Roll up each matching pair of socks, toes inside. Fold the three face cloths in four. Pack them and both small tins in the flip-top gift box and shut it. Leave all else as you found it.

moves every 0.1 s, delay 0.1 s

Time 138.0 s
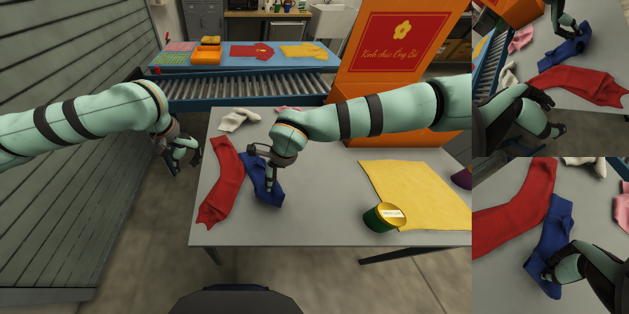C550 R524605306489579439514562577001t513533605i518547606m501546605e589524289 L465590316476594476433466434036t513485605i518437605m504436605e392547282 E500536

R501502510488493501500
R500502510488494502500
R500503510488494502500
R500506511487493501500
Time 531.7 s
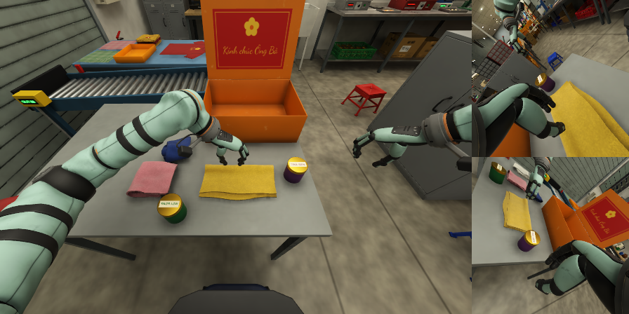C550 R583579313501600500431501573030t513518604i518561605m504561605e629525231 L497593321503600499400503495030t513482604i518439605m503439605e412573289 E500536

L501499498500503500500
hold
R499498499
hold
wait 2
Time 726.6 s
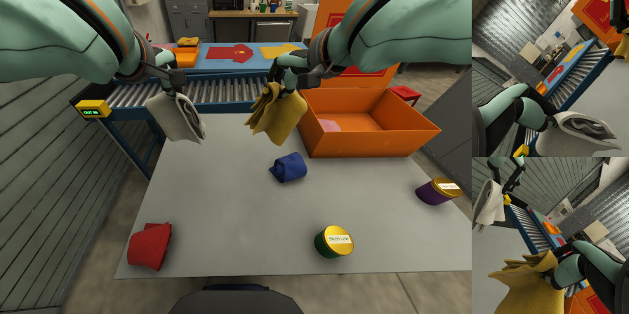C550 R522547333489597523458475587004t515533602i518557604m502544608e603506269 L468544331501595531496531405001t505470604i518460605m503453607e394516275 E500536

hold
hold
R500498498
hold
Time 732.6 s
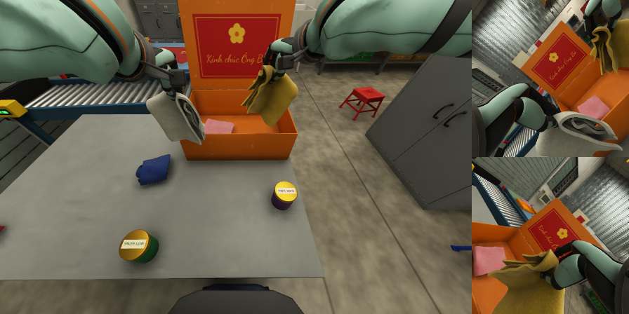C550 R521546353489595530467468589004t514534602i518557604m502544608e596508277 L468544331501595531496531405001t505470604i518460605m503453607e394516275 E500536

R499497522503504501500
R500497521503504501500t504531481e487503510
R500497520504503501500e488503509
R500497520504503501500
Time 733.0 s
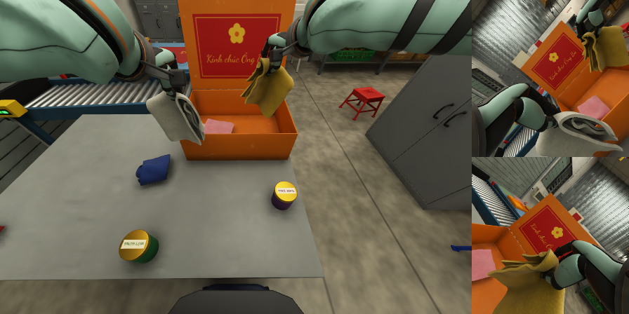C550 R521545363490593534473464589004t514534602i518557604m502544608e592510281 L468544331501595531496531405001t505470604i518460605m503453607e394516275 E500536

R500498520503504501500
R500499519503504501500
R500499518504504501500
R501500518504504501500
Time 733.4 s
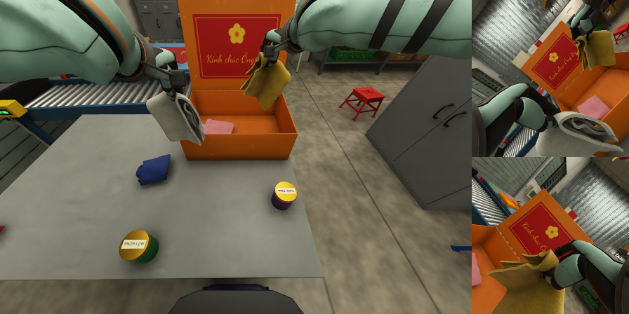C550 R521545371490592538476461589004t514534602i518557604m502545608e587512284 L468544331501595531496531405001t505470604i518460605m503453607e394516275 E500536

R501503519504503501500
R501505519504503501500
R502507519504504501500
R503508520504504501500
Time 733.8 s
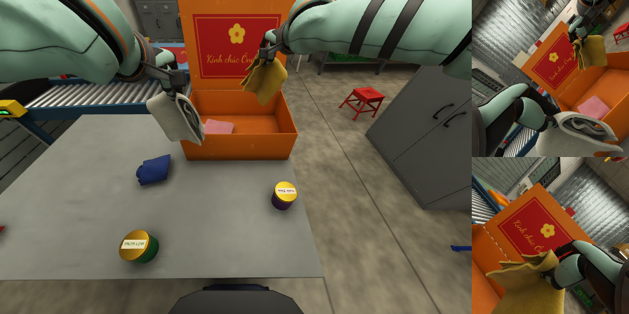C550 R522547380491590543481456588004t514534602i518557604m502545608e583516288 L468544331501595531496531405001t505470604i518460605m503453607e394516275 E500536

R503510520504504500500
R502511519504504500500e484511508
R503513517504504501500e485513509
R503513516504504501500
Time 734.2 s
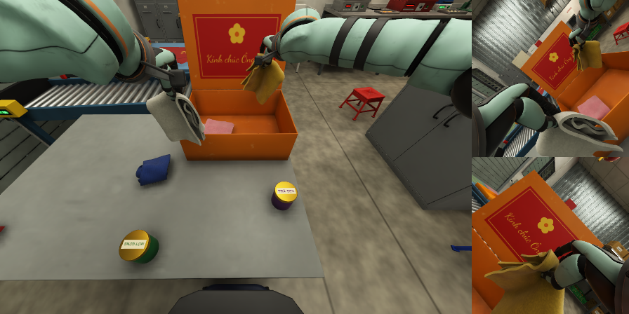C550 R522551390493588547486452587004t514534602i518557604m502545609e577520292 L468544331501595531496531405001t505470604i518460605m503453607e394516274 E500536

R503514514504503501500
R503513512504503500500
R503513510504503500500i499485495
R503513508504502501500
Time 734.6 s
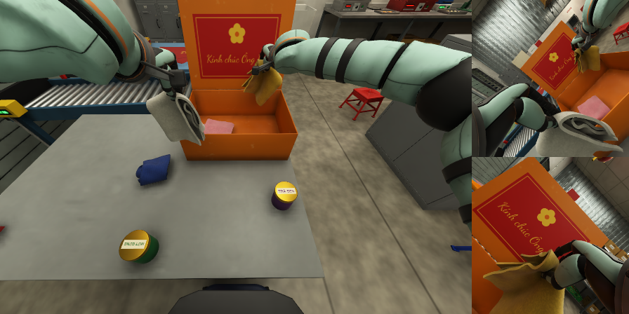C550 R524559398494585553491447584004t513535602i518557604m502545609e573527295 L468544331501595531496531405001t505470604i518460605m503453607e394516274 E500536

R502515505504501501500
R502518503504501500500
R502520503505501500500
R502522503505500501500
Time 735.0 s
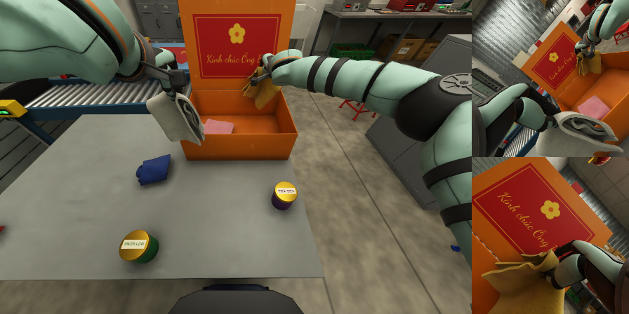C550 R525566402495582557493443582004t513535602i518557604m502546609e572534297 L468544331501595531496531405001t505470604i518460605m503453607e394516274 E500536

R502522502504500501500
R502521501504500500500
R502517500504500500500e496516502
R501512500
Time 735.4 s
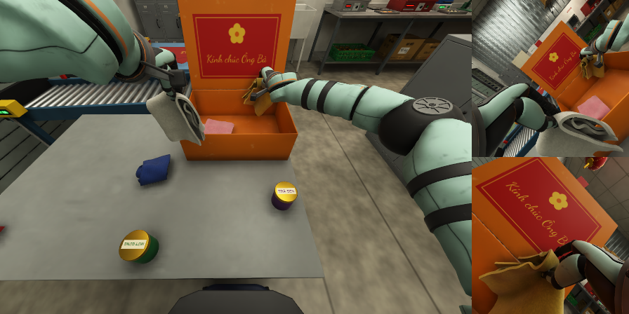C550 R525576403494578562493438578004t514535602i518557604m502546609e572543298 L468544331501595531496531405001t505470604i518460605m503453607e394516274 E500536

R500506499
hold
R501498498
hold
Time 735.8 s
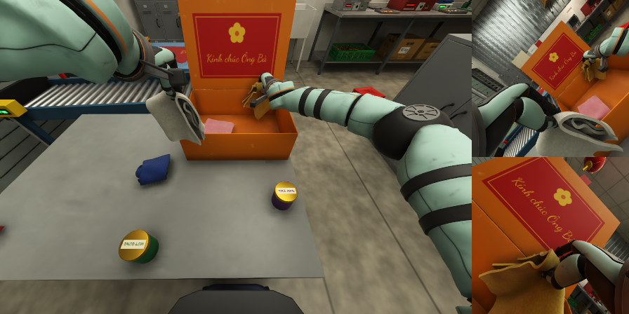C550 R525580404494577563493436577004t514535602i518557604m502546609e571545298 L468544331501595531496531405001t505470604i518460605m503453607e394516274 E500536

hold
hold
R501498498501500501500
hold
hold
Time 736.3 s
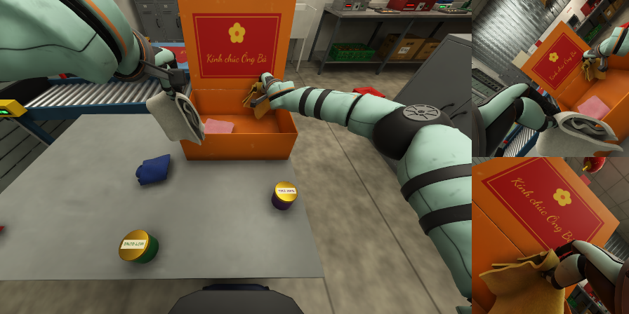C550 R526580404494577564493436577004t514535602i518557604m502546609e572545298 L468544331501595531496531405001t505470604i518460605m503453607e394516274 E500536

hold
hold
hold
R503500500501503500500
R507501501501505500500
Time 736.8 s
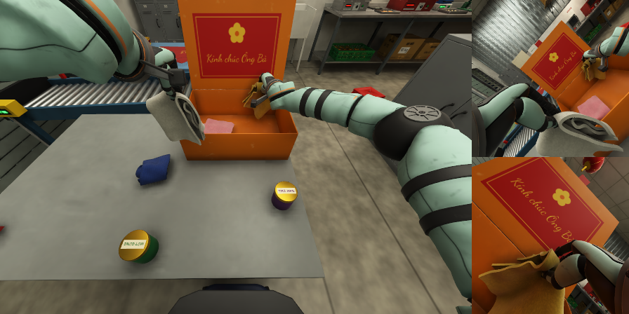C550 R526580404493577564493436576004t514535602i518557604m502546609e572545298 L468544331501595531496531405001t505470604i518460605m503453607e394516274 E500536

R509502501501505500500
R509503501501506500500
R508504500501505500500
R506504499501504500500
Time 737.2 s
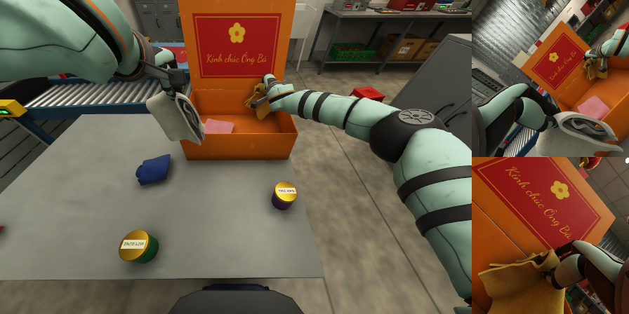C550 R529582405498576565499435576004t513535602i518557604m502546609e571547298 L468544331501595531496531405001t505470604i518460605m503453607e394516274 E500536

R503504499
R500505498500500500500
R499505496499499500500
R498504495499499500500
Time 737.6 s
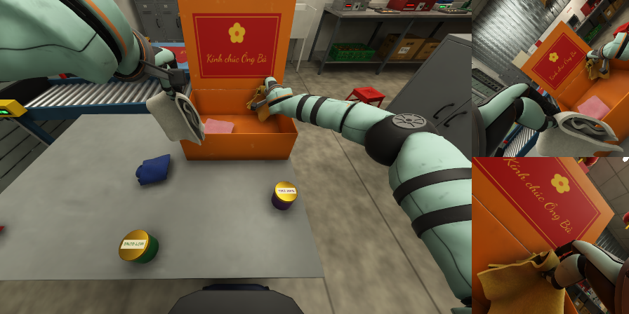C550 R531584405500576565501435576004t513535602i518557604m502546609e571549298 L468544331501595531496531405001t505470604i518460605m503453607e394516274 E500536

R498502494498499500500
R497501493497499500500
R495500491496499500500
R495500490495499500500
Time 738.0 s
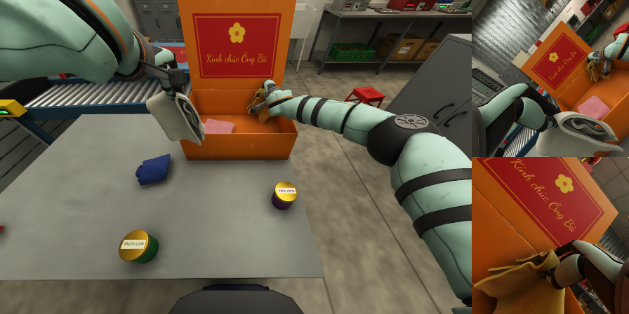C550 R529586403499578563499437578004t513535602i518557604m502546609e572549298 L468544331501595531496531405001t505470604i518460605m503453607e394516274 E500536

R495499490495499500500
R495499491495498500500
R495500491494498500500
R495501491494499500500
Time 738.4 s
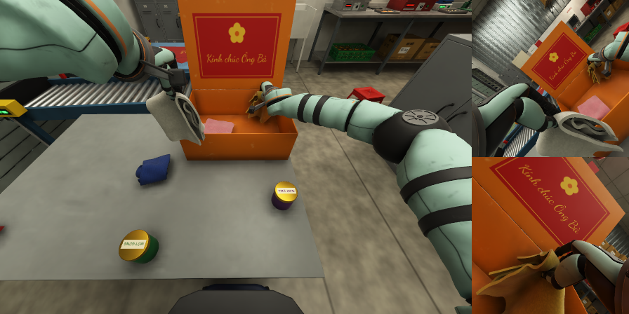C550 R527587400498582557496443582004t513535602i518557604m502546609e573547297 L468544331501595531496531405001t505470604i518460605m503453607e394516274 E500536

R495501490495499500500e496493500
R494501490495498500500
R495500491494498500500
R496501492495498500500
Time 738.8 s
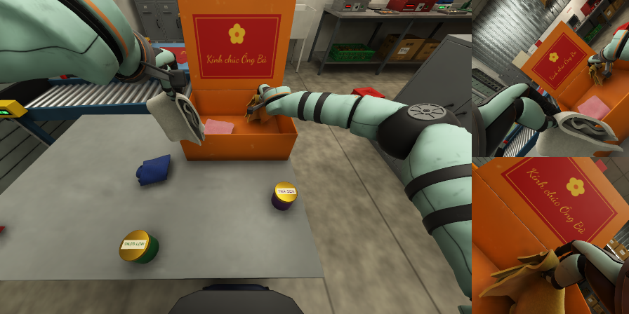C550 R524589397497586551495449586004t514535602i518557604m502546609e573544297 L468544331501595531496531405001t505470604i518460605m503453607e394516274 E500536

R497500494496499500500
R498500495496499500500
R499499496
hold
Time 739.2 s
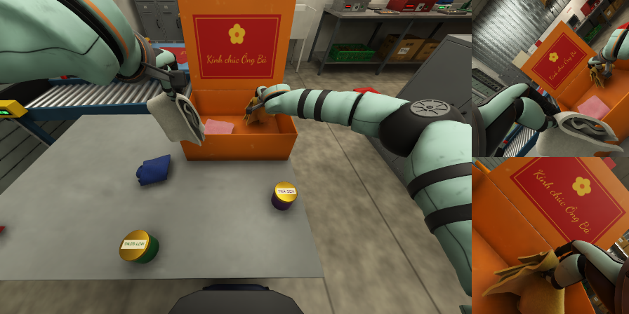C550 R522590394496589545492455589004t514535602i518557604m502546609e573542297 L468544331501595531496531405001t505470604i518460605m503453607e394516274 E500536

hold
hold
hold
hold
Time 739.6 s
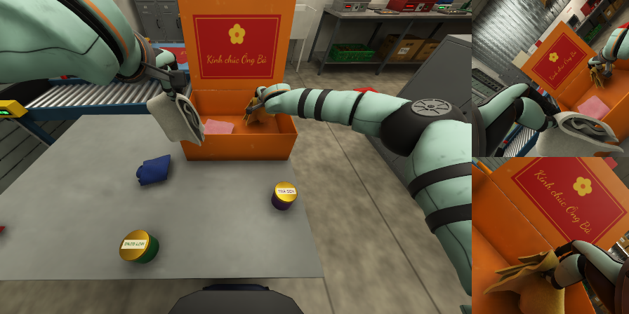C550 R522590394496590544492456589004t514535602i518557604m502546609e573542297 L468544331501595531496531405001t505470604i518460605m503453607e394516275 E500536

hold
R501498498
hold
hold
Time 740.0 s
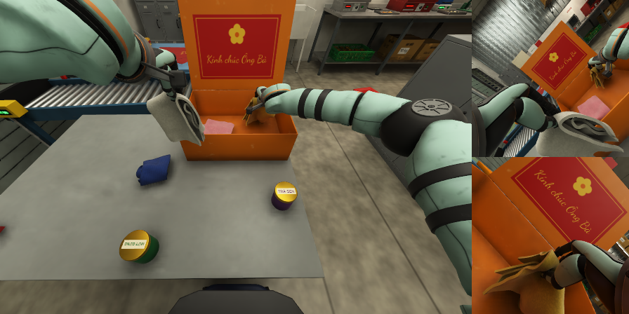C550 R522590393496590544492456589004t514535602i518557604m502546609e573542297 L468544331501595531496531405001t505470604i518460605m503453607e394516274 E500536

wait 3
R499498501502499500500
R497497504503498500500
R496497506504498501500
R495497507505497501500
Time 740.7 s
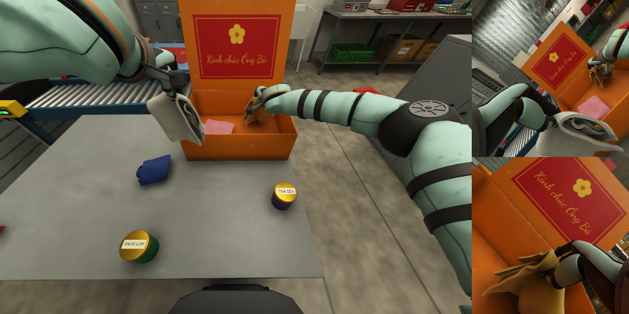C550 R522590395495589546490454588004t514535602i518557604m502546609e572543298 L468544331501595531496531405001t505470604i518460605m503453607e394516275 E500536

R495497507505497501500
R496497507505497501500
R495498506504497500500
R495499505503498500500
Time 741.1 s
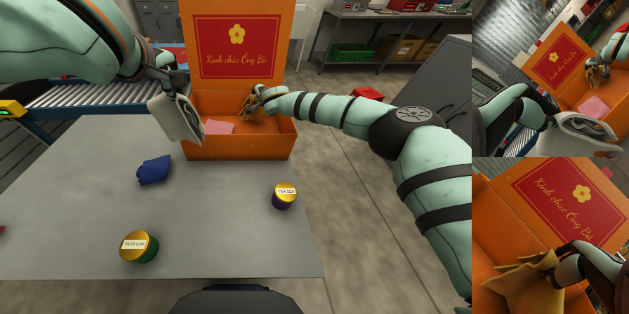C550 R519589399492585552487448584004t514535602i518557604m502546609e570546298 L468544331501595531496531405001t505470604i518460605m503453607e394516274 E500536

R494500505503498501500
R493501505502498501500
R495501504502498500500
R495501503502499500500
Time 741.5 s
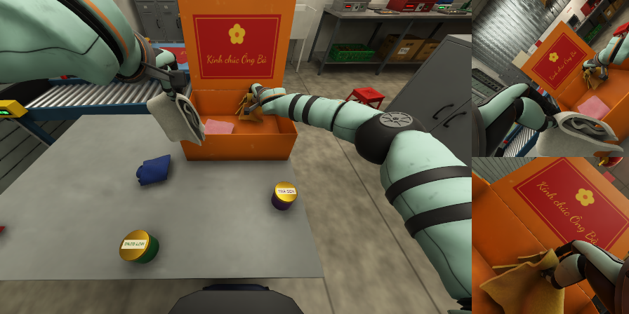C550 R516590402489583554484445582004t514535602i518557604m502546609e565549299 L468544331501595531496531405001t505470604i518460605m503453607e394516274 E500536

R496500503502499501500
R497499502
hold
R500498498
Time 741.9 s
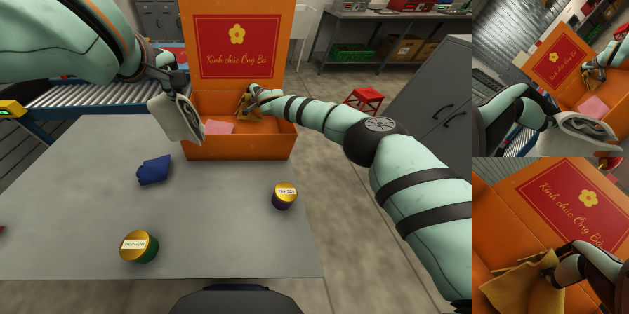C550 R514591404488582556483443580004t514535602i518558604m502546609e561551299 L468544331501595531496531405001t505470604i518460605m503453607e394516274 E500536

hold
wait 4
R498500497
R496501497
R495501497499500500500
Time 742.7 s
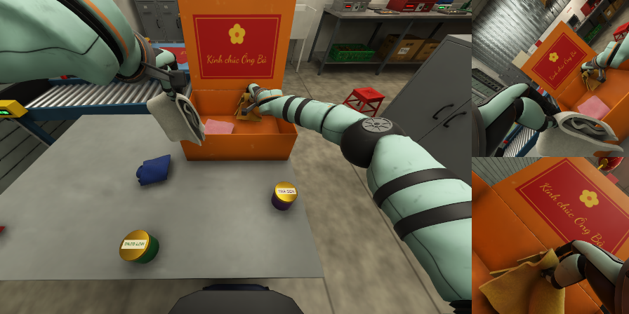C550 R514591404488582556483443580004t514535602i518558604m502546609e560552299 L468544331501595531496531405001t505470604i518460605m503453607e394516274 E500536

R494502497
R494501496498500499500
R495501495498500499500
R496501494498500500500
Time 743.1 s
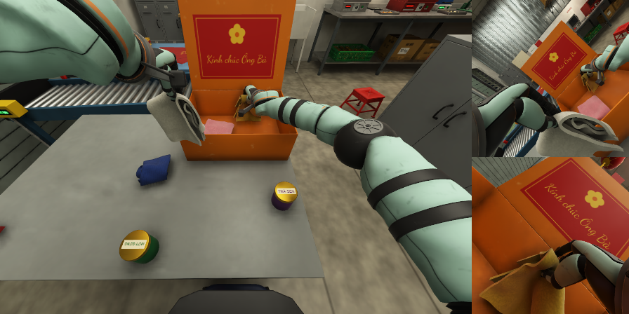C550 R511593404488583554482445581004t514535602i518558604m502546609e557552299 L468544331501595531496531405001t505470604i518460605m503453607e394516274 E500536

R497501493497499500500
R498500491497499499500
R498500489496499499500
R499499489495500499500
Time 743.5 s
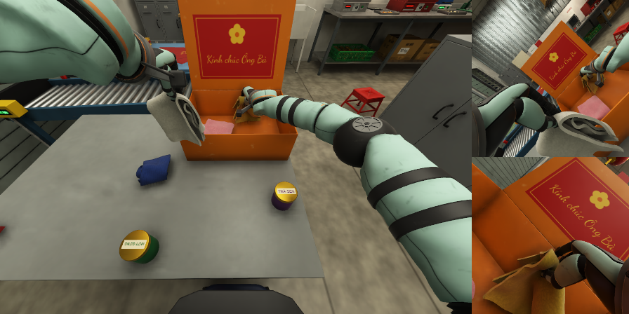C550 R509594402489585551481448583004t514535602i518558604m502545609e557551299 L468544331501595531496531405001t505470604i518460605m503453607e394516274 E500536

R500499488495500499500e502491501
R500501488495499499500e502491500
R500501488495499499500
R501501487494499499500
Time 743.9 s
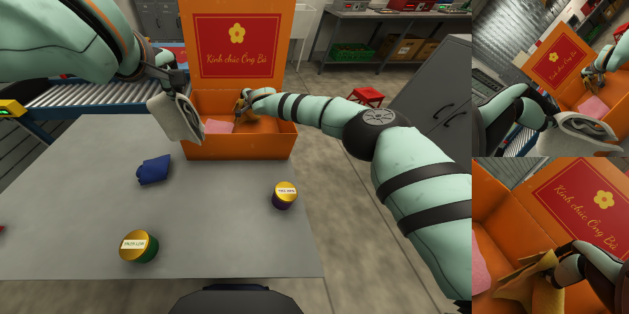C550 R508594398489589545479454586004t515535602i518557604m502545609e559546299 L468544331501595531496531405001t505470604i518460605m503453607e394516274 E500536

R501501486493499498500
R501501487493500498500
R501501488493500499500
R501501489494499499500
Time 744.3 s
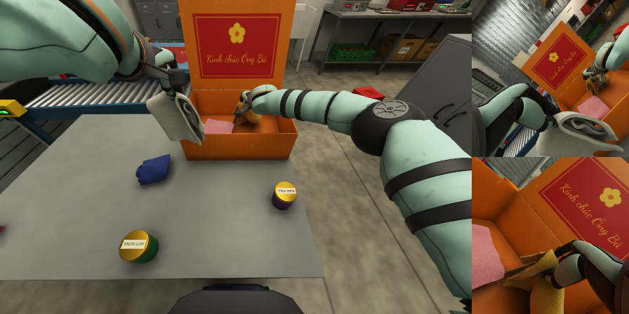C550 R508596393491593536478463590004t515535602i518557604m502545609e561543299 L468544331501595531496531405001t505470604i518460605m503453607e394516274 E500536

R500500491496499499500
hold
hold
R501499497499501500500
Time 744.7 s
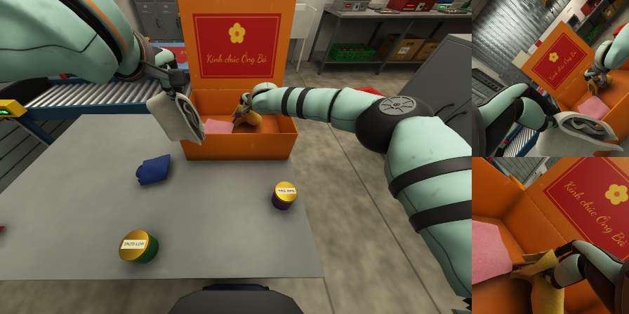C550 R508597390492595531476468592004t515535602i518557604m502545609e562541299 L468544331501595531496531405001t505470604i518460605m503453607e394516274 E500536

hold
hold
hold
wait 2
R501498496498500499500
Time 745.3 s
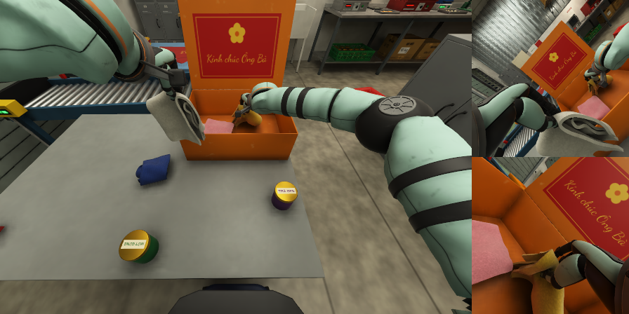C550 R509597390492595530477469592004t515535602i518557604m502545609e562541299 L468544331501595531496531405001t505470604i518460605m503453607e394516274 E500536

R501498493496500499500
R501498491495500499500
R502498490494500498500
R502499490493500498500
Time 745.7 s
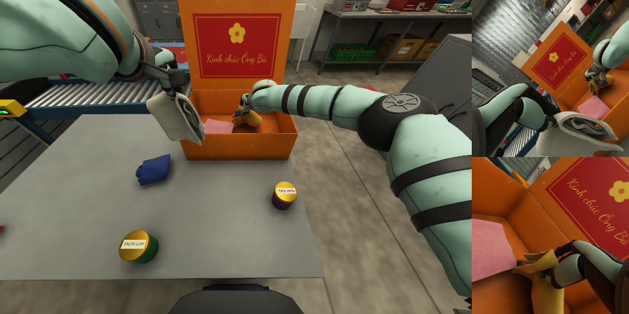C550 R509597387494597524476475594004t515535602i518557604m502545608e562540299 L468544331501595531496531405001t505470604i518460605m503453607e394516274 E500536

R502499489493500499500
R502499489493500498500
R501498490493500498500e495498500
R500499490493501498500
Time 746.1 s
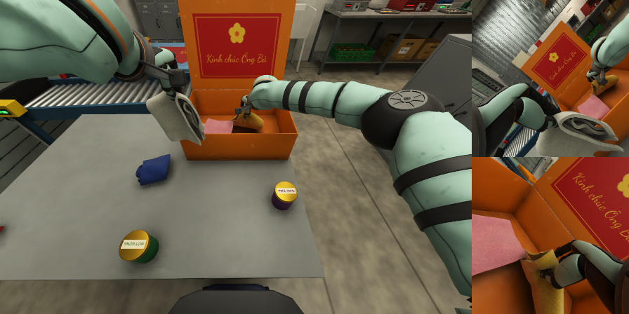C550 R509597383496599514475485596004t515535602i518557604m502545608e563539298 L468544331501595531496531405001t505470604i518460605m503453607e394516274 E500536

R501500490493501498500
R501501490493501498500
R502502490492501498500
R501502489492501499500
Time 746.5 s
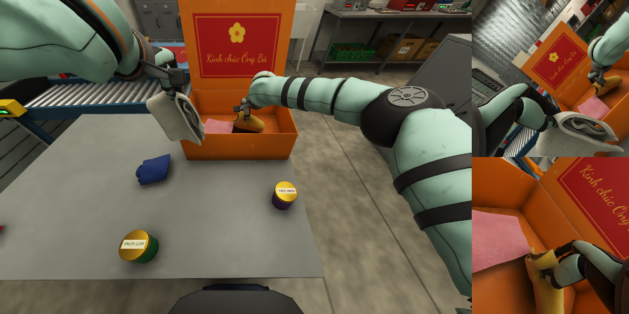C550 R509598379499600504476496597004t515534602i518557604m502545608e562538298 L468544331501595531496531405001t505470604i518460605m503453607e394516274 E500536

R501503490493501499500
R501503490494500498500
R501503491494500498500
R501503491494501499500
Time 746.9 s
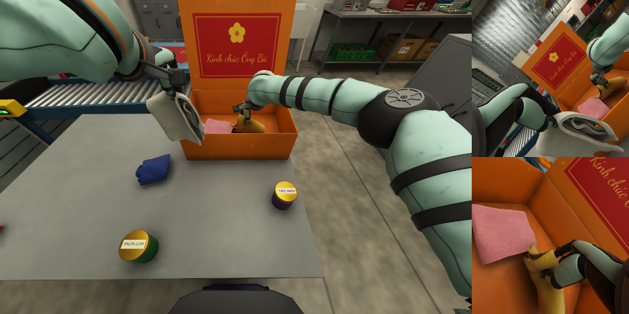C550 R510600375501600494477506597004t515534602i518557604m502544608e561538298 L468544331501595531496531405001t505470604i518460605m503453607e394516274 E500536

R501504491494501499500
R501504492495501499500
R501504493496501498500
R502504493496500498500
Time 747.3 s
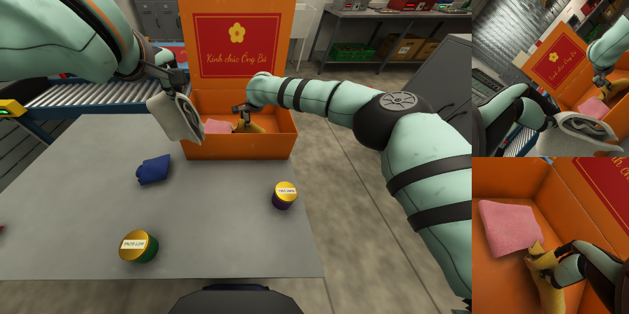C550 R510603372503599486478515596004t515534603i518557604m502544608e560540299 L468544331501595531496531405001t505470604i518460605m503453607e394516274 E500536

R502505493495500499500
R501505493495501499500
R501506493496501499500
R501507493496501499500
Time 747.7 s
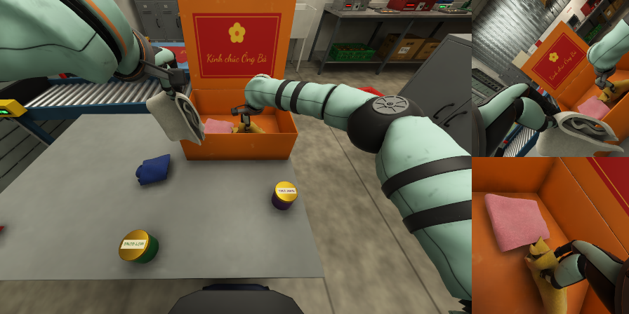C550 R510605370505598479479521595004t515534603i518557604m502544608e558541299 L468544331501595531496531405001t505470604i518460605m503453607e394516274 E500536

R501507493495502499500
R502507494495502499500
R501506495496501499500t503531480
R501503496
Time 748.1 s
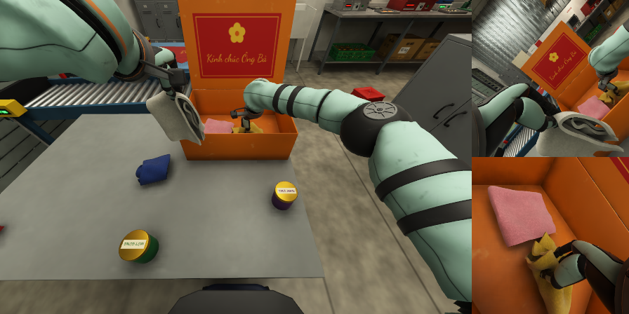C550 R511609368505596473481527594004t515534603i518557604m502544608e557544299 L468544331501595531496531405001t505470604i518460605m503453607e394516274 E500536

hold
hold
R501498498501500500500t503530482m503480488
R501497497502500501500t501518491i499493498m502492493
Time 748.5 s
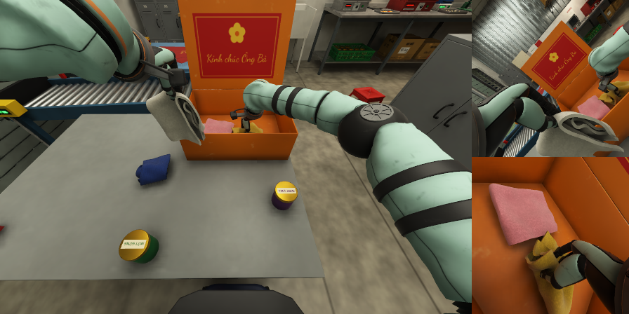C550 R511610367506596472481529594004t515534603i518557604m502544608e556545299 L468544331501595531496531405001t505470604i518460605m503453607e394516274 E500536

R501497496502500501500t498491501i500507501m501517500
R501497496t497471502i500517502m501529498
R501497498501501500500t497466502i500517501m501526498
R501497499t498473500i499514500m501521497
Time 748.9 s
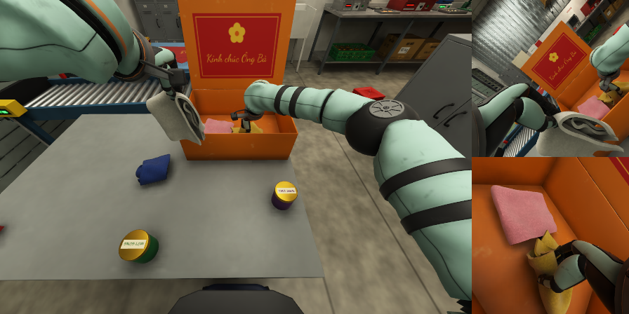C550 R511609367505596474481526594024t514525604i518566605m503557607e559543299 L468544331501595531496531405001t505470604i518460605m503453607e394516274 E500536

R500498498500500500500t500490499i499508499m501517496
Rm501514497
Rt500502500
Ri499499500
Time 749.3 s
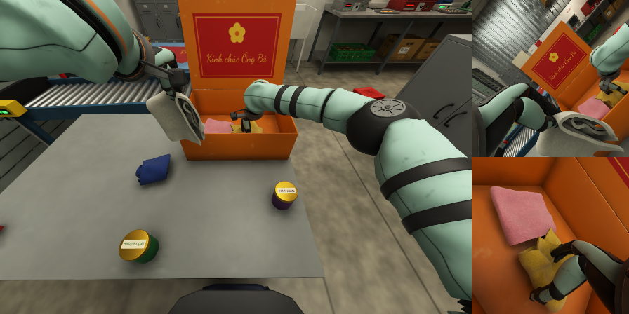C550 R510609367505597475481526595066t513502604i518580605m503579603e559543299 L468544331501595531496531405001t505470604i518460605m503453607e394516274 E500536

R501498498i499497500m501502500
Ri499496500m501501501
Ri499495501m501499502
Ri499495501m501499502
Ri499495501m501498502
Ri499495500m501498501
Rm500498501
